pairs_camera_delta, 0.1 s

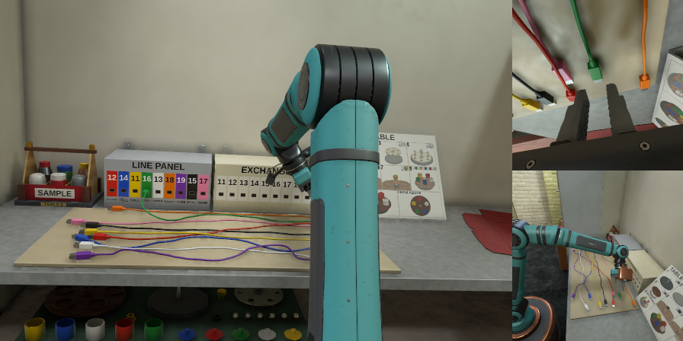R 178 98 1215, 51 84 16, 0 -19 98, 22. Camera 381, 6 -98 -19

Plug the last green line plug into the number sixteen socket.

position x=+5 y=+13 z=+3
